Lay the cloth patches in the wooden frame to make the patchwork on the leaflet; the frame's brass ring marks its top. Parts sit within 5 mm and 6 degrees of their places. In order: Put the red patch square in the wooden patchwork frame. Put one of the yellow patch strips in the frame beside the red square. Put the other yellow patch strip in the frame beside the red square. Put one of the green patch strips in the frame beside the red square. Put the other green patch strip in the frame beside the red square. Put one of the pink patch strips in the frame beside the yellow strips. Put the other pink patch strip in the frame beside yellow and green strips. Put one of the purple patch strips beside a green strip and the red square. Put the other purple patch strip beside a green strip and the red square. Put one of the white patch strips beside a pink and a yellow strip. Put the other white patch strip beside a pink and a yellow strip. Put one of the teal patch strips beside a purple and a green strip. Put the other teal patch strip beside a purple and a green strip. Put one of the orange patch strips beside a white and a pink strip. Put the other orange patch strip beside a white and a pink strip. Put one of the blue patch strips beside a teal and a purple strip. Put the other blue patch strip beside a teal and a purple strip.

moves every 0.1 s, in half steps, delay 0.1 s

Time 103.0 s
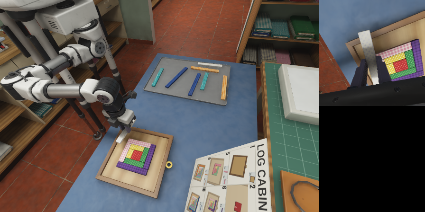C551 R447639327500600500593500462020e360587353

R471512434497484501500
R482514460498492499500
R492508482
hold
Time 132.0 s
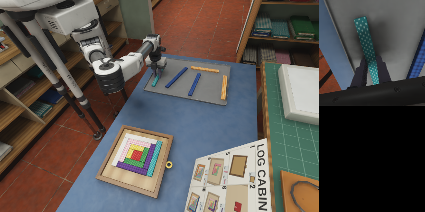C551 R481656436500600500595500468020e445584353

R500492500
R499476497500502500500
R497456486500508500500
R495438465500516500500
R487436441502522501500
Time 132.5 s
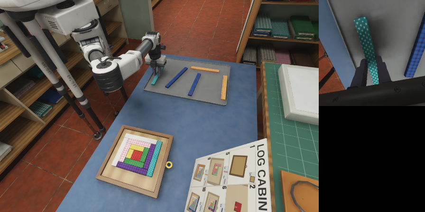C551 R480647433501600500593499462020e440580352

R482448417502528501500
R480466401500532500500
R480480395499532502500
R481492393499532502500
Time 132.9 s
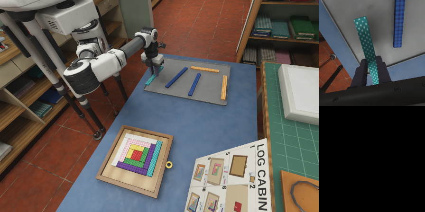C551 R477639413500600500582500443020e416577345

R479498392500532500500
R480500390498534499500
R479498392497534501500
R479498392499532502500
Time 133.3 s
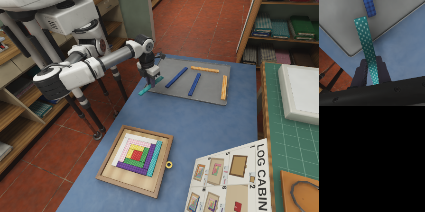C551 R472639390500600500566500425020e394579344

R479500392500532500500
R482500391500532500500e433514510
R482500391498532499500
R479500392497532501500
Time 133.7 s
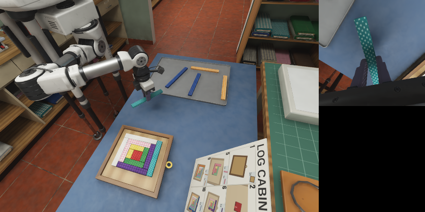C551 R469639370500600501550501413020e380581346

R479500392499532502500
R481498393500532500500
R482500391498534499500
R480500390498534499500
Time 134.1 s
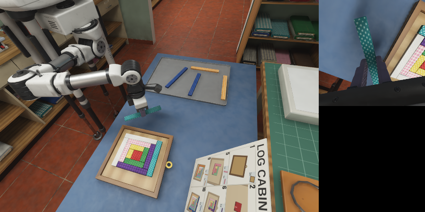C551 R464639344500600501525501403020e373581348

R480500390498532499500
R479498392500532500500
R481498393500532500500
R481500393497532501500
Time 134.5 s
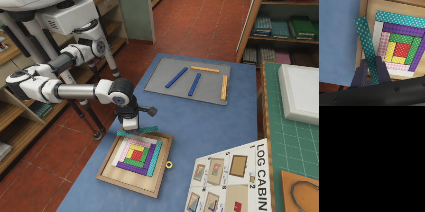C551 R460639321500600501501501400020e373582348

R482502391497532501500
R483502394498532499500
R484506401500530500500
R486510419498522499500
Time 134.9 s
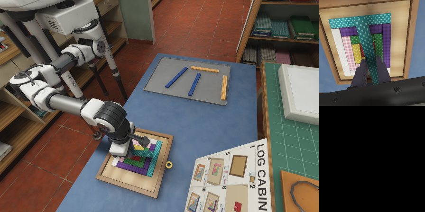C551 R456640299500600501478501402020e379583346

R490514444497514501500
R496512468
R501506487500502500500
hold
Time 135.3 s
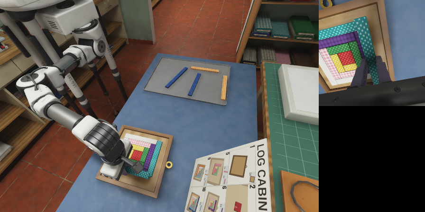C551 R454642291499600500472500404020e382584345

hold
R502512501
R500526500
R500536500
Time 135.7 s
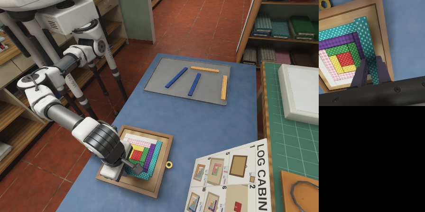C551 R454644291499600501471500404020e382585345

R500538500
R500534500
R500524500498500499500
R500512500
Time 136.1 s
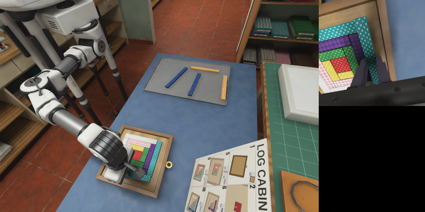C551 R454651291499600500471500404020e382589345

R501506503
R501502503
hold
hold
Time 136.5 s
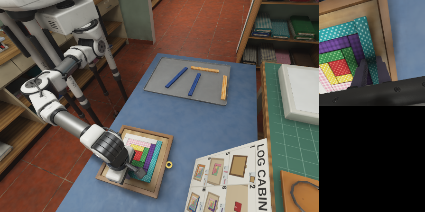C551 R455652291500600500472500404020e381589345

R500500500500500500510
R500500500500500500504
hold
hold
hold
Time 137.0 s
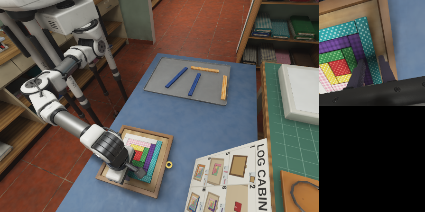C551 R455652291500600500472500404024e381589345

hold
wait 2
R501484503500500500508
R506466511
R522454535
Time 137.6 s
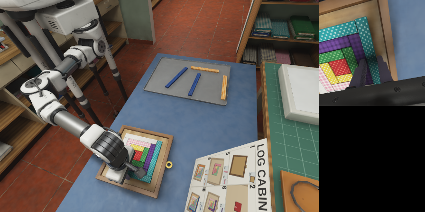C551 R455650292500600500472500404024e381587345

R540454562e502482501
R553466582
R559480593
R562490597502502501500
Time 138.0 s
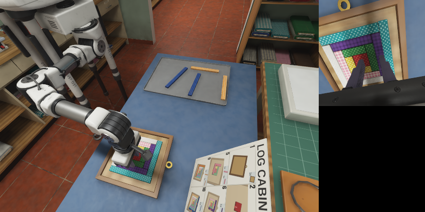C551 R464642305500600499471499404032e382584345

R564496597
R564500597
R562500597
R562500597
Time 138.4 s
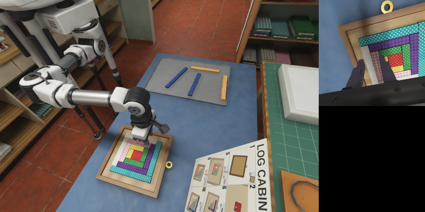C551 R478641328500600500470500404032e389582344

R564500597500502500500
R564500597
R562500597
R562500597
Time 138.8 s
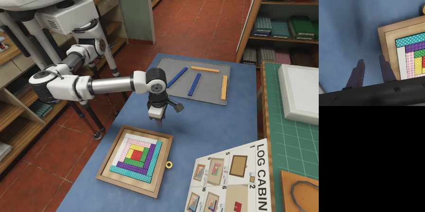C551 R492641349500600499470499405032e401580343

R564500597e575502502
R563500599502502501500
R562500597
R562500597
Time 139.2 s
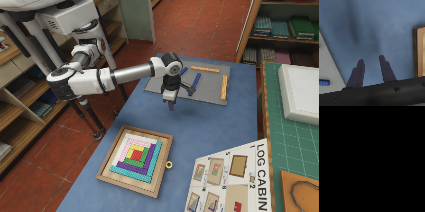C551 R505641370499600500469500405032e418579345

R564500597
R564500597
R563500595500502500500
R562500597
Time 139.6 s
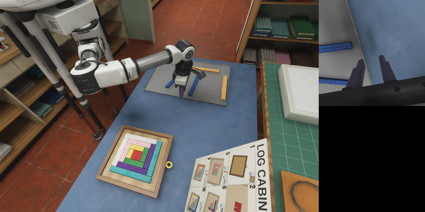C551 R516641388499600500469500405032e437578350

R564500597501502498500e590506543
R564500597
R562500597
R562500597
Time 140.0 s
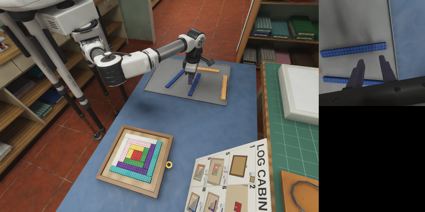C551 R530641408499600500467500406032e455579361

R564500597
R564500597500502500500
R562502597
R559506593
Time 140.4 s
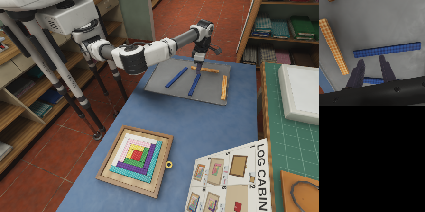C551 R544641431499600500466499406032e472580377

R554510585
R542512562
R527514539
R512512518501502498500
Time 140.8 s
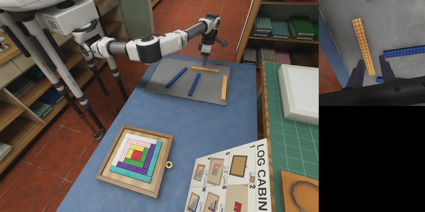C551 R553643445499600500466499406032e482582390

R504506506
hold
hold
hold
hold
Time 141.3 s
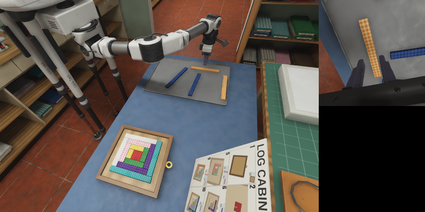C551 R554644446500600500466500406032e482582391

R500514500
R500530500
R500546500500498500500
R500550500
R500544500
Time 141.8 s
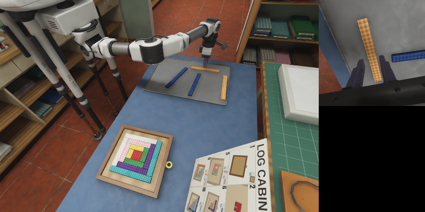C551 R554651446500600500466500406032e482586390

R502528501
R500512500
R500504500
hold
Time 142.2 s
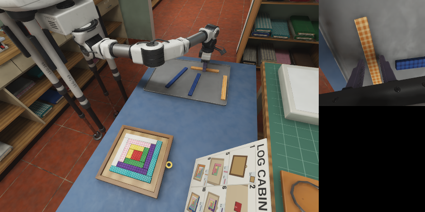C551 R554656446500600500467500406032e482588390

hold
R500500500500500500468
hold
hold
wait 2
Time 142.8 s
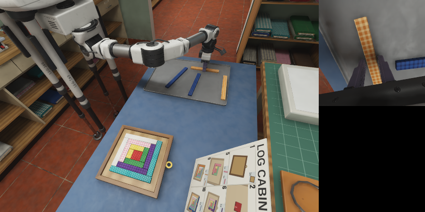C551 R554656446500600500467500406020e482588390

hold
R498490499
R498474499
R489454489500494500500
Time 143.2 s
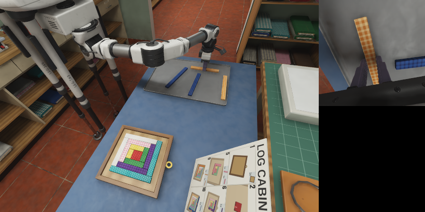C551 R553653446500600500467500406020e482587390

R475436472500486500500
R459432453500478500500
R440446435500472500500e447474429
R430466424500470500500e433486416
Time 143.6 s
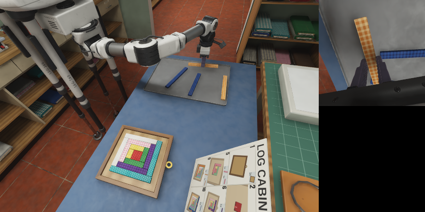C551 R544640435501600500483500401020e475580380

R426482418500470500500
R424492417499470502500
R423498414499470502500
R423500414499470502500
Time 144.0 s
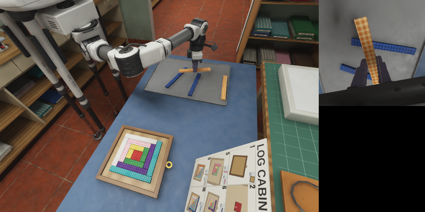C551 R528639417501600500505500400020e458579363

R424500415499470502500
R424502417499470502500
R424502417499470502500
R424500415500470500500
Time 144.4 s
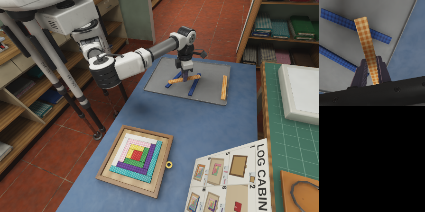C551 R512639400500600499527499404020e438579351

R424500415500470500500
R422502416499470502500
R424502417499470502500
R424500417499472502500
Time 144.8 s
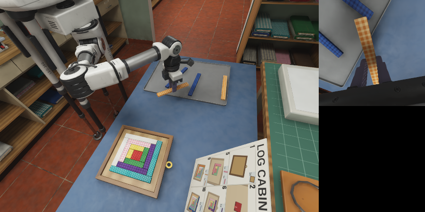C551 R496639382501600500547499412020e416581344

R424500417499472502500
R424500417500470500500e398518497
R424500415500470500500e402522503
R424500417499470502500e404518508
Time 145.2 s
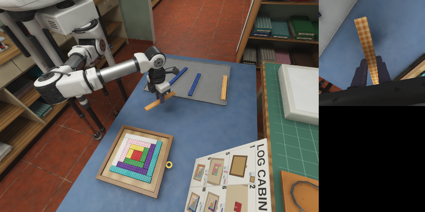C551 R482639366501600500563499422020e394584343

R424500417499470502500e408512514
R424500417500470500500
R424500417500470500500
R424500415499470502500
